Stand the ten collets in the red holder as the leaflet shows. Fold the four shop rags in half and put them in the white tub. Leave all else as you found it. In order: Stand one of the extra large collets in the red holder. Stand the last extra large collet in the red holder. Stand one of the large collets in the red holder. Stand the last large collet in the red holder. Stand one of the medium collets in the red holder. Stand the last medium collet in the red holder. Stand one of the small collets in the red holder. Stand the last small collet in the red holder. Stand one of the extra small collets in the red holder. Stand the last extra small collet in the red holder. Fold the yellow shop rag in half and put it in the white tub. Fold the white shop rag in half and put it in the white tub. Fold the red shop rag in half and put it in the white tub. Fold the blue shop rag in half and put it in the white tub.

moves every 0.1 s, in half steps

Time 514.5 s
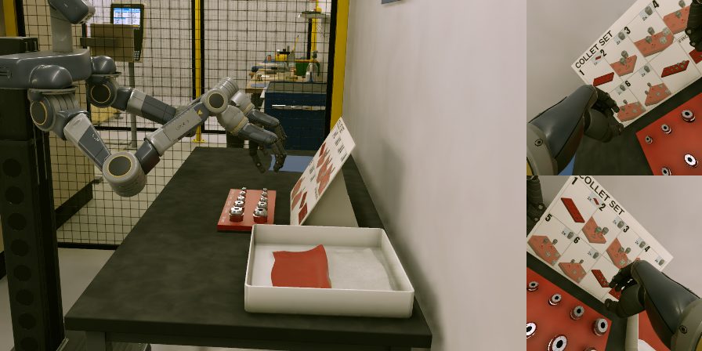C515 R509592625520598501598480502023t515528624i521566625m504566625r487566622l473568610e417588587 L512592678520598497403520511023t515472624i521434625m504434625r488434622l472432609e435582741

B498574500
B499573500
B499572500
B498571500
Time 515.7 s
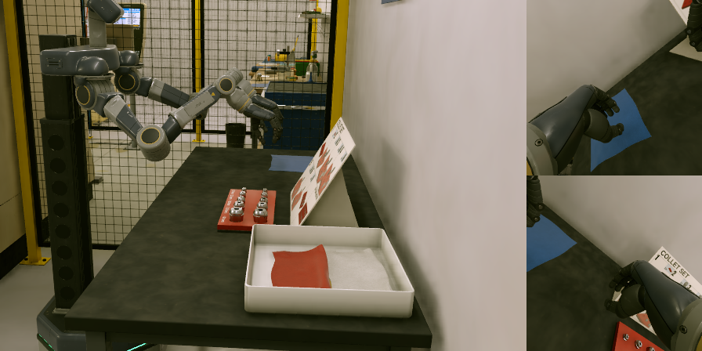C515 R510592715520598501598480502023t515528624i521566625m504566625r487566622l473568610e418588676 L512592768520598497403521511023t515472624i521434625m504434625r488434622l472432609e436582831

B499548500
B499544500
B499540500
B499536500
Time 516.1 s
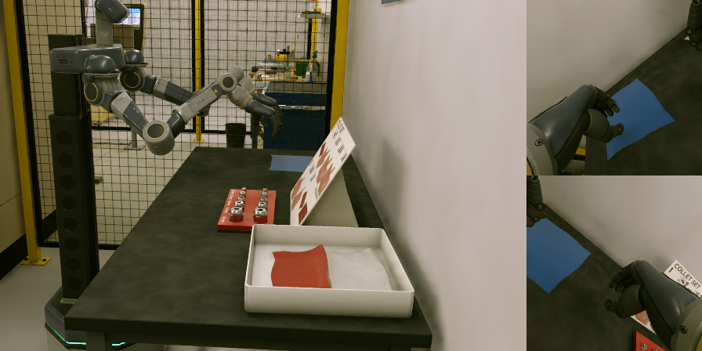C515 R510592735520598501598480502023t515528624i521566625m504566625r487566622l473568610e418588696 L513592788520598497403520511023t515472624i521434625m504434625r488434622l472432609e436582850

B499532500
B500528500
B500523500
B500518500
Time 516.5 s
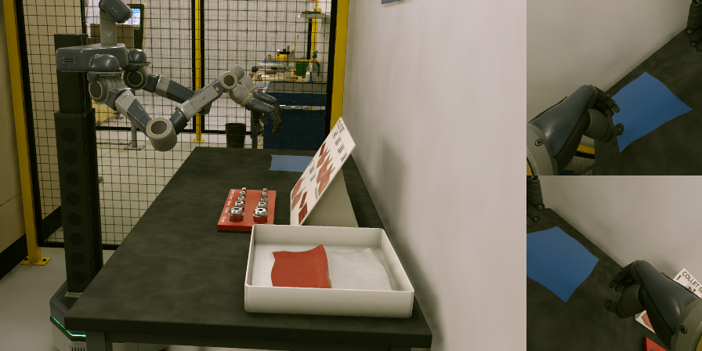C515 R510592748520598501598480502023t515528624i521566625m504566625r487566622l473568610e419588708 L513592801520598497403521511023t515472624i521434625m504434625r488434622l472432609e436582863

B499512500
B500507500
hold
hold
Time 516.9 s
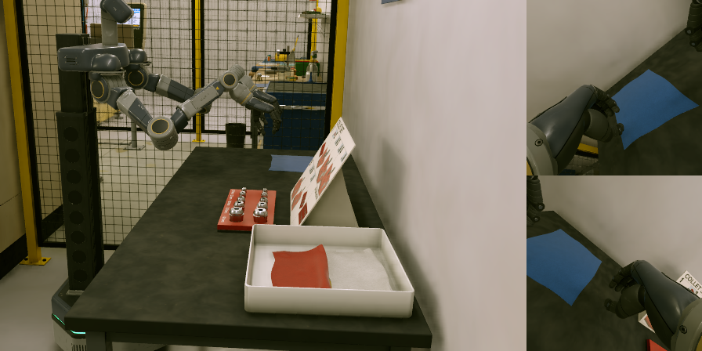C515 R510592751521598501598479502023t515528624i521566625m504566625r487566622l473568610e419588712 L513592804520598497403521511023t515472624i521434625m504434625r488434622l472432609e436582867

hold
hold
hold
R506506508499500502500t500505500i500497500m500497500r500495500l500495500 L506508508499500502500t500495500i500503500m500503500r500505500l500504500
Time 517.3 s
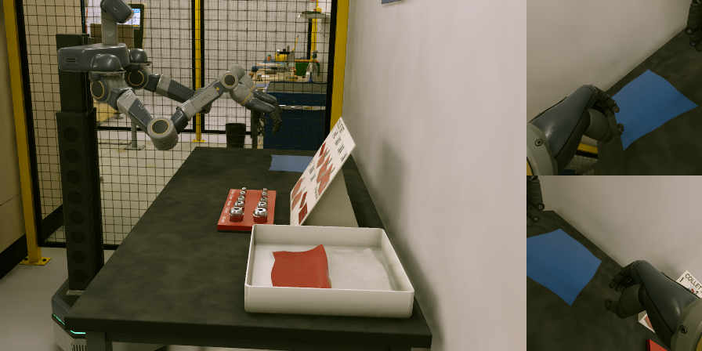C515 R510592751520598501598480502023t515528624i521566625m504566625r487566622l473568610e419588712 L513592804520598497403520511023t515472624i521434625m504434625r488434622l472432609e436582867

R517518513499500504500i500491500m500490500r500494500 L517518513i500509500m500509500r500506500l500505500
R528530520498500506500t500505500i500493500m500496500r500494500l500494500 L528530518500500506500t500495500i500504500m500504500r500506500l500505500
R534536526500500506500t500504500m500495500r500495500l500495500 L535538522502500509500t500495500i500505500m500504500r500505500l500505500
R538538527500500506500t500504500i500497500m500497500 L537540525502500507500t500496500i500503500m500503500l500505500
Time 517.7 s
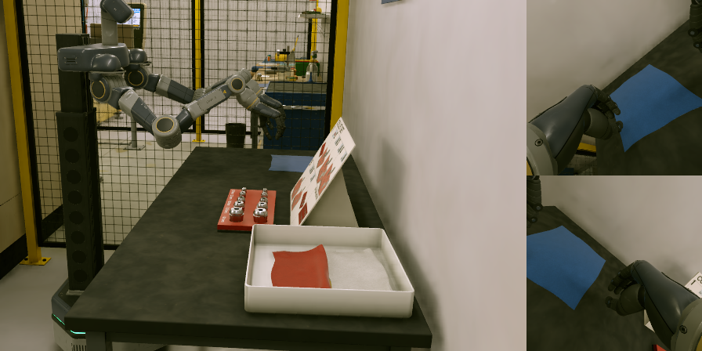C515 R516598755516599501599484502010t515533624i521558625m504560625r487559622l473561610e422587717 L519598807516599498402516511011t515466624i521440625m504440625r488441622l472438609e436582866

R539538525500500506500t499500500i500499500m500500501 L537540525500500506500t501492497i500505498m500503499l500503500
R536538527500500506500t500509497i500494498m500498499 L537540525500500506500t500498500i500502500m500502500
R536540527498500506500t500502500i500499500m500499500 L539538525500500506500t501491497i500504499m500502499
R538540527498500506500t501509498i500496499m500497499 L537540523500500506500t501483493i499509497m500504498
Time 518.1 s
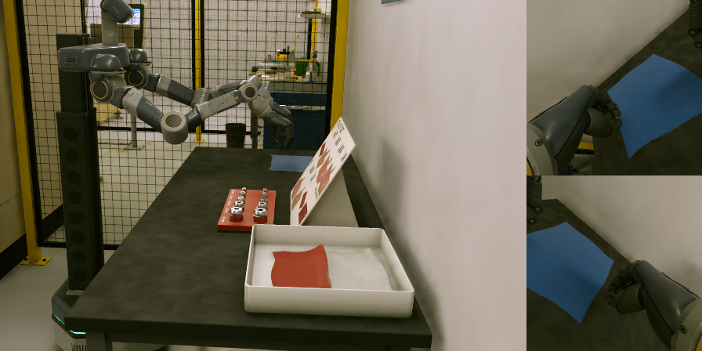C515 R525607760510599500599490503001t515540623i521554624m504557625r487557622l473559610e427585725 L528607813510599498401510511002t516460623i521444625m504443625r488443622l472441609e437581864

R537542525500502508500t502514495i499494498m500496499 L535542522500500506500t499503501i500499501m500499501
R532546521500502508500t500497501i500502501m500500501 L530546521500502506500t500503501i500499500m500499501
R526548518500500506500t499494502m500501501 L526550518502500507500
R517550513499500504500 L518550511502500507500t500504501i500499500
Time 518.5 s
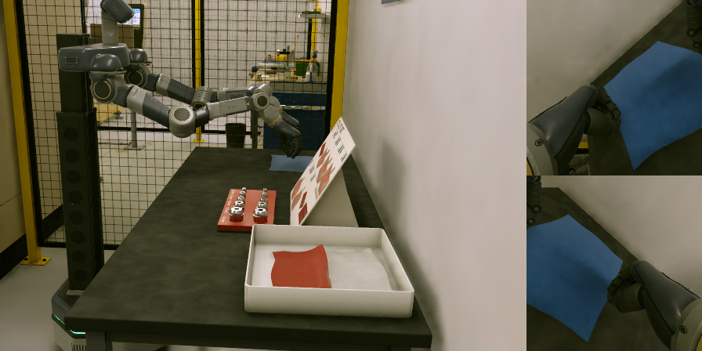C515 R533618765503600500600497502001t515540624i521556625m504556625r487557622l473559610e432581735 L535618817504600499401504511000t515459623i521445625m504444625r488443622l472441609e438578858

R509546507499500504500 L509544507501500504500
R503536503499500504500 L503534505499500502500
R501524502499500502500 L501526502499500502500
R499514502 L499516504
